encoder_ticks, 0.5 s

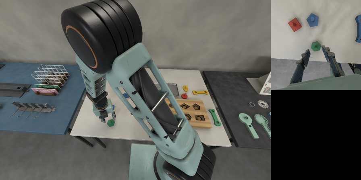R joints -57 36 -2 120 2 23 33, 269 333 77, 1 0 -100, 34 -94 1, 52. Torso joints 361. Base. Camera -5 140 751, 61 4 -79, 7 -100 0
1405,2463,2023,3418,2073,2312,2420,52,361,0,0,2048

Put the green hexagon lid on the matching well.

1416,2533,2033,3410,2076,2248,2409,28,361,0,0,2048
